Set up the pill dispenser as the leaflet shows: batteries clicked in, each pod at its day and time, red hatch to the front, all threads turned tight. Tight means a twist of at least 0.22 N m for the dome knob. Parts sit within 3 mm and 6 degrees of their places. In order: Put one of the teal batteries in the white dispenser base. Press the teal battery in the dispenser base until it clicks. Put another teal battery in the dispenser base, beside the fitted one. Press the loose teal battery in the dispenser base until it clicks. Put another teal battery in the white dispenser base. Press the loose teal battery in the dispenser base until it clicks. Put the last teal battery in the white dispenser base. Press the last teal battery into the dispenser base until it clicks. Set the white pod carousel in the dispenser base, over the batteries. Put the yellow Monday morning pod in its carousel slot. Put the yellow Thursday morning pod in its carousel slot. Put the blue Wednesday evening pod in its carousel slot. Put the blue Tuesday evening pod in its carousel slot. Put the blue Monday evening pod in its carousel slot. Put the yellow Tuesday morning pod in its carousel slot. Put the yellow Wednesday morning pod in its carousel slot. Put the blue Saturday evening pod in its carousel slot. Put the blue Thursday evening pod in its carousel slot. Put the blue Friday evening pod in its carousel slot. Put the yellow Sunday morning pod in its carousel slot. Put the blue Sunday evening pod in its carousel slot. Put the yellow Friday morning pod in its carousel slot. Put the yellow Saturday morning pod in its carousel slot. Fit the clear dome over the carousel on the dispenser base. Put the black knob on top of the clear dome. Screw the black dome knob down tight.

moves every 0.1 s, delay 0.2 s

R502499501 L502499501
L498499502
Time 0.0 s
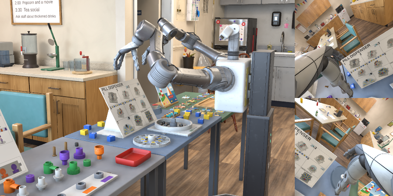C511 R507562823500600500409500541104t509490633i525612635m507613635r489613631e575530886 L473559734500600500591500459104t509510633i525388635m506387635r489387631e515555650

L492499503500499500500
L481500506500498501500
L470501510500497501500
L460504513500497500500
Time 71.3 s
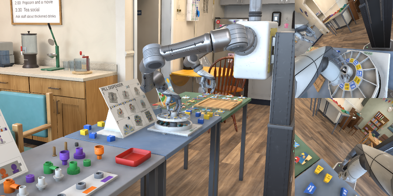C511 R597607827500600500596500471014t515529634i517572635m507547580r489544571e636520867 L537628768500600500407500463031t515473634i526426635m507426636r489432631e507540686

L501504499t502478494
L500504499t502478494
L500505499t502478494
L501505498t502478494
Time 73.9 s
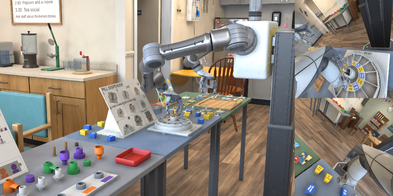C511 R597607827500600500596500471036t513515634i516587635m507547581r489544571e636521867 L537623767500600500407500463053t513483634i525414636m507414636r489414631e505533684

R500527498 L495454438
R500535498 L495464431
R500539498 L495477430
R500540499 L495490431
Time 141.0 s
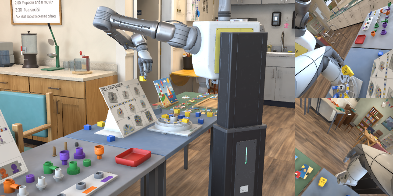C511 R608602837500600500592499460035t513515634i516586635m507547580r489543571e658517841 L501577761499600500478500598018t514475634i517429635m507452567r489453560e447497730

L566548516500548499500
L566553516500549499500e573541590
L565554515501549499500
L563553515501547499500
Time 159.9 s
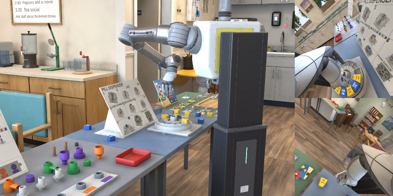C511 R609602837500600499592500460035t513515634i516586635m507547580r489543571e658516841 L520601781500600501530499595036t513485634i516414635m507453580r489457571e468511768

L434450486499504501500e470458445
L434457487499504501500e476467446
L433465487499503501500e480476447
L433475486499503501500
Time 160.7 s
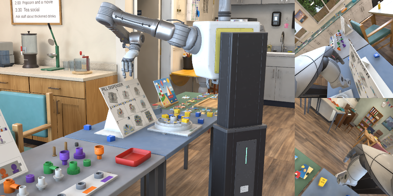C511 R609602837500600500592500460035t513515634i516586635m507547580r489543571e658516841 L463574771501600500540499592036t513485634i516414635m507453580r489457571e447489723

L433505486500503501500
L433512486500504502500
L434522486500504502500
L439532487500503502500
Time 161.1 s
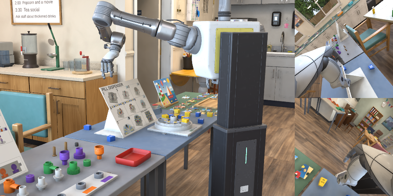C511 R609602837500600500592500460035t513515634i516586635m507547580r489543571e658516841 L435576766501600500544500590036t513485634i516414635m507453580r489457571e445490712

L450541489500503502500
L466547492e497523515
L483552495e498526520
L495555498e499529520
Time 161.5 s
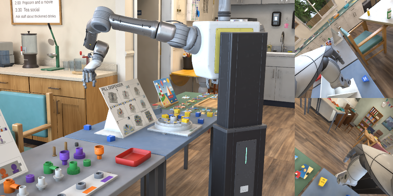C511 R608602837500600500592500460035t513515634i516586635m507547580r489543571e658516841 L415590762501600499547500588036t513485634i516414635m507453580r489457571e444496712

L500557499e500533523
L501556499e502533522
L502554498
L502548498
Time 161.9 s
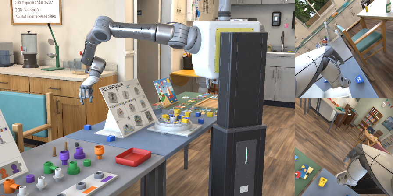C511 R608602837500600500592500460035t513515634i516586635m507547580r489543571e658516841 L412617761500600499547501588036t513485634i516414635m507453580r489457571e443511722

L501541499
L501532499
L501522499
L502512499
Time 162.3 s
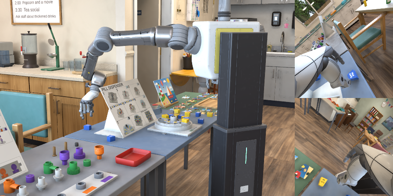C511 R608602837500600500592500460035t513515634i516586635m507547580r489543571e658516841 L412634761500600499547501588036t513485634i516414635m507453580r489457571e444521727

L502504499
hold
hold
hold
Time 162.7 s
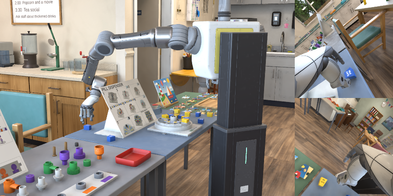C511 R608602837500600500592500460035t513515634i516586635m507547580r489543571e658516841 L412639761500600499547501588036t513485634i516414635m507453580r489457571e445526728

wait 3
L502498500
hold
L502498500
hold
hold
L501504499501501500500i500502500
L502510499t500497500i500505500
L502513499500501500500t501493501i500508500
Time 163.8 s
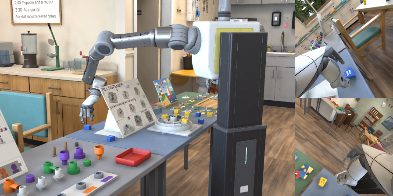C511 R608602837500600500592500460035t513515634i516586635m507547580r489543571e658517841 L412639762500600500548500588036t513485634i516414635m507453580r489457571e445526729

L502513499t502490501i500510500
L502510499t501491500i500511500
L502506499t501491500i500506500
L501501499t501497500i500505500
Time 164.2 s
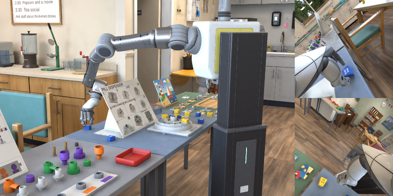C511 R608602837500600500592500460035t513515634i516586635m507547580r489543571e658517841 L412645761500600500549500587024t514478635i516423636m507453580r489457571e446531730

Lt501497500i500502500
Lt500499499i500503499
Lt501494498i501506498m500500499r500499499
Lt500495499m500500496r500500497
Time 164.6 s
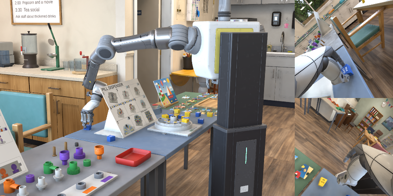C511 R608602837500600500592500460035t513515634i516586635m507547580r489543571e658516841 L412646761500600500549500587017t515473635i516428636m507453580r489457571e446531730

Lt500495499
Lt500495499m500500496r500500497
Lt500495499m500500497r500500497
L501493499t500494499i500505499m500500497r500500497
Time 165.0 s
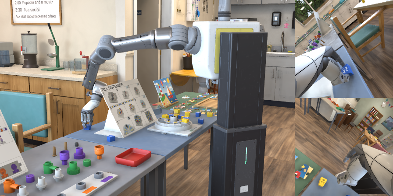C511 R608602837500600500592500460035t513515634i516586635m507547580r489543571e658517841 L412646761500600500549500587015t515472634i517429635m507453577r489457569e446531730

L501487499t500494499m500500497r500500497
L502477500t500494499m500500497r500499497
L502467500t500494499i501506499m500499498
L501457499t500493499i501507499m500499498r500499498
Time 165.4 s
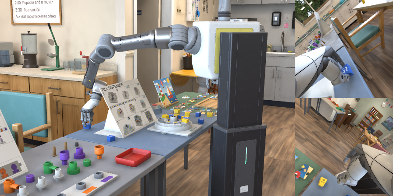C511 R608602837500600500592500460035t513515634i516586635m507547580r489543571e658517841 L412643761500600500549500587015t515472634i516429635m507453573r489457565e445527729

L501451499t500492498i501509498m500499498r500499498
L501446500t500491498i501510498m500499498r500499498
L501442500t501490498i502511497m500499498r500499498e499464487
L501441500t501489498i502511497r500499499
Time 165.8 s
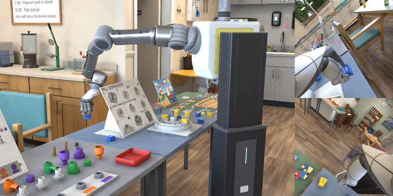C511 R608602837500600500592499460035t513515634i516586635m507547580r489543571e658517841 L412624761499600501549500587015t515472634i516429635m507452570r489455562e443513722

L501440499t501488498i502512497r500499499
L502441499t501487497
L503444499t501488497i501511497
L508449499499497500500t501490498i501510498
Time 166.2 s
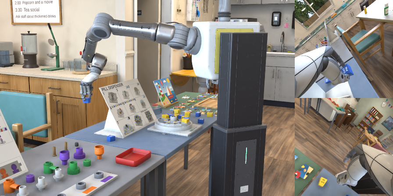C511 R608602837500600500592499460035t513515634i516586635m507547580r489543571e658517841 L412599761500600501549500587015t515472634i517430635m507451568r489454560e443499713

L517455499500493500500t501493498i501508498
L536463497500485499500t500494499i501507499r500500501
L554472495499477499500t500496499i501506498m500501502r500501502e502490501
L565483494499473499500t500496499i500504499m500501503r500501503e501495505
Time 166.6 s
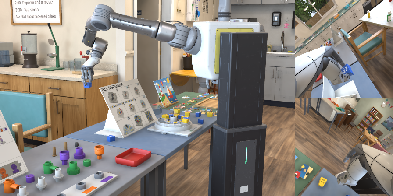C511 R608602837500600500592499460035t513515634i516586635m507547580r489543571e658517841 L415581761499600501545499589015t515471634i516429636m507451568r489454560e444493708

L569492494499471499500t500497499m500501504r500501503e500500506
L570501493499470499500t500494499i500505499m499501504r500501503e500503508
L569508494499471498500t501490498i502509498m499500502r500500501
L569518494499471498500t501487498i502512497m500499498r500500499
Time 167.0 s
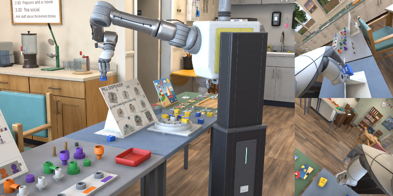C511 R609602837500600500592499460035t513515634i516586635m507547580r489543571e658517841 L444573758498600501504499600015t515472634i516429635m507452571r489455564e445490707

L570529493500470498500t501488498m500500497r500499497
L570539493500470498500t500490498m500500497
L570547493500470497500t500492498i501509498m500499498r500499498e497524518
L570552493500470497500t500494498i501507498m500499499e498528522
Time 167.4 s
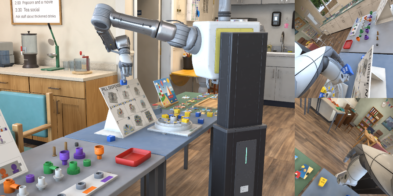C511 R608602837500600500592500460035t513515634i516586635m507547580r489543571e658517841 L469581756497600500468499595014t515471634i517430636m507452571r489455563e444494710

L570555493501470498500t500496499i500505499m500500501r500500501
L570555492501470498500t500497499i500504499m500501503r500501502
L570553492501470498500t500494499i500505499m500501504r500501503
L568547493502471498500t500493498i501507498m500500502r500501501
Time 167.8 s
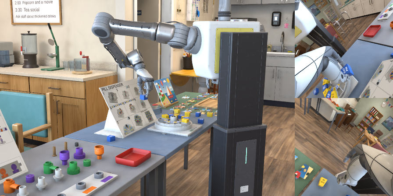C511 R609602837500600500592500460035t513515634i516586635m507547580r489543571e658516841 L502605753498600499427499569015t515472634i516430635m507452569r489454562e443509722

L562539493502474498500t500492498i501508498m500499500
L545528495502481498500t500492498m500499498r500499498e508527521
L527518496501489499500t501489498i502511497m500499498
L512509498501495499500t501488498i502512497m500500498r500499498
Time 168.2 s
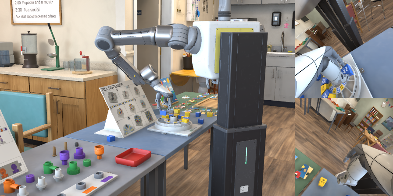C511 R609602837500600500592500460035t513515634i516586635m507547580r489543571e658516841 L526623751498600499408499539015t515472634i516430635m507452572r489455564e446522731

L504503498t501488498m500500498
Lt501488497r500500499
Lt500490498i501510498
Lt500492498i501508498
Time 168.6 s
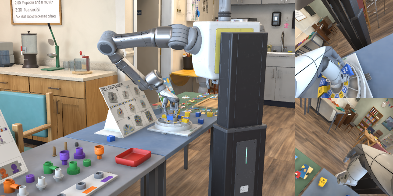C511 R609602837500600500592500460035t513515634i516586635m507547580r489543571e658517841 L532628750499600500404499529014t515471634i517430635m507452569r489454561e448526735

L502500500t500494499i501507499
Lt500496499i501505498m500500502r500500501
Lt500497499i501504499m500501503r500501503
Lt499498499i500503499m500501505r500501504
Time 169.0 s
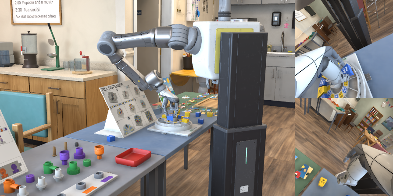C511 R609602837500600500592500460035t513515634i516586635m507547580r489543571e658517841 L533628750500600500404500529015t515472634i516429636m507452568r489454561e447526735

Lt500495499i500505499m500501504r500501504
Lt500491498i501509498r500501502
Lt501487498i502513497m500499499r500500499
L500500499t501487497m500500497r500499497
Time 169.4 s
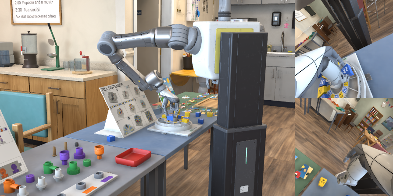C511 R609602837500600500592500460035t513515634i516586635m507547580r489543571e658517841 L533628750500600500404500529015t515472634i516429635m507453573r489455565e448526735

Lt501488497
Lt500491498i501510497m500500497r500499497
L501500499t500493499i501507498
Lt500495499i501505498m500499499r500500499
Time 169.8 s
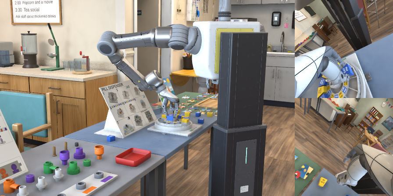C511 R609602837500600500592500460035t513515634i516586635m507547580r489543571e658517841 L532628750500600500404500529013t515471634i517430636m507453571r489454563e447526735

Lt500496499i501504499m500499502r500501502
L501500499500499500500t500497499i500503499m500500503r500501503
L501501499500497500500t500493499i500507499m500500503r500501503
L501504500500497500500t500488497i501511497m500500501r500500501
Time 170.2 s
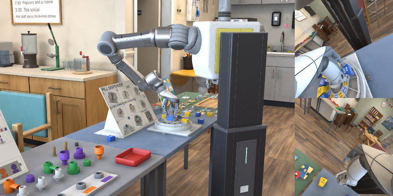C511 R609602837500600500592500460035t513515634i516586635m507547580r489543571e658517841 L532628750500600500404500529015t515472634i517430635m507452570r489454562e447527735

L502509500500498500500t501487497i502512497m500499498r500499498
L502511499t501489497
L501511499t500491498i501510498m500500497r500499497
L500509499501499500500t500492498i501509498m500500498
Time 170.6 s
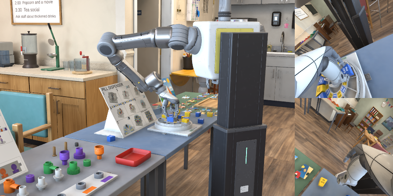C511 R609602837500600500592500460035t513515634i516586635m507547580r489543571e658517841 L533631750500600500403500526014t515471634i516430635m507452571r489455564e448528735

L501507499t500492499
L501504499t500493499i501507498
Lt500495499i501506498m499500501r500500501
Lt500496499i501504499m499501503r500501502
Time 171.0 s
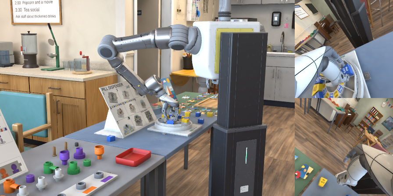C511 R609602837500600500592500460035t513515634i516586635m507547580r489543571e658517841 L533635750500600500403500525015t515472634i516430636m507452568r489454561e448532735

Lt500496499i500503499m500501504r500501504
Lt500494499i500504499m500501504r500501504
Lt500492498i500507498m500500502r500500502
Lt500489498i501510498m500499499r500500499
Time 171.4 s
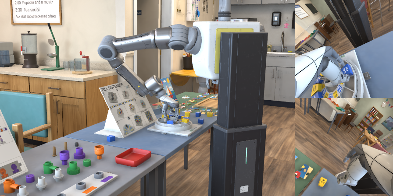C511 R609602837500600500592500460035t513515634i516586635m507547580r489543571e658517841 L533635750500600500403500525015t515472634i516430635m507453571r489455564e448532735

Lt500490498m500499497r500499497
Lt500490498i502511498
Lt500495499i501505499m500501500r500500499
L501499499499501500500t500501500i500500499m500500502r500501502
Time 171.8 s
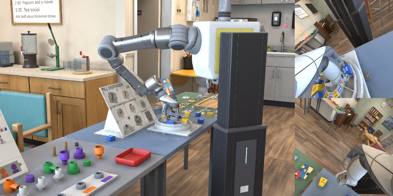C511 R609602837500600500592500460035t513515634i516586635m507547580r489543571e658517841 L533635750500600500403500525014t515471634i516430636m507452571r489455564e448532735

Li500499500m500500502
Lt500501500i500499500
Lt500501500i500499500
L501498499i500499500
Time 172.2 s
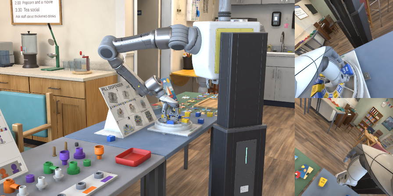C511 R609602837500600500592500460035t513515634i516586635m507547580r489543571e658517841 L533635750500600499403500526016t515473634i516429635m507452572r489455564e448532735

L501495499t499505500i499495500m500500501
L501491499t499508500i500491500m500501504r500501503
L500488499500499500500t499510500i500489500m500502504r500501505
L500486499t498508500i500490500m500501504r500501505
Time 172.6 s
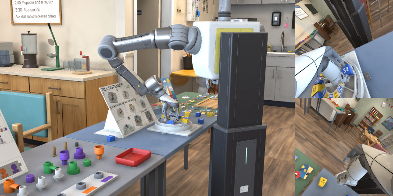C511 R609602837500600500592500460035t513515634i516586635m507547580r489543571e658517841 L533634750500600499403500526019t514474634i516426636m507452572r489455565e448532735

L491488495500496500500m500500504r500500504
L477494487500490500500m500499504r500500502
L462498478500483500500
L449500472500477500500
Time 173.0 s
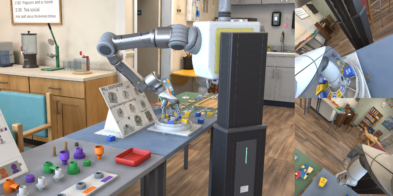C511 R609602837500600499592500460035t513515634i516586635m507547580r489543571e658517841 L530629749500600499402500521035t513485634i516414636m507454578r489456570e445526726

L442500468500475500500
L440500467500474500500
L440500468501473501500
L440500469501473501500
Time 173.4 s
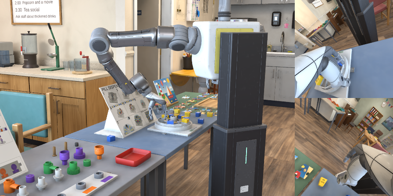C511 R608602837500600500592500460035t513515634i516586635m507547580r489543571e658517841 L508629737501600499401501488036t513485634i516413636m507453580r489456571e441518690

L440500468500474501500
L439501468500474501500
L439501468501473501500
L440501468501473502500
